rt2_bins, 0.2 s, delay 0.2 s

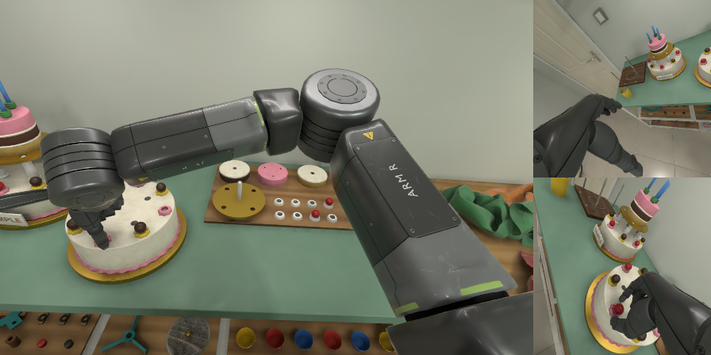R 542 -8 102, 0 0 -100, 100 7 0, 18, tips 15 24 125, 15 69 126, 7 44 68, -10 41 59, -22 40 54. L 462 373 355, 0 0 -100, -100 0 0, 96, tips 15 12 123, 21 -106 124, 4 -106 125, -13 -107 122, -28 -104 102. Base. Head -35 30. Camera 141 -50 475, 63 -50 -59, -57 -82 8

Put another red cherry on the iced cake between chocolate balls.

0 128 127 128 128 128 128 210 128 128 128 128 128 128 127 128 129 128 128 129 128 128 129 128 128 128 128 128 128 0 128 128 128 128 128 128 128 128 128 128 128 128 128 128 128 128 128 128 128 128
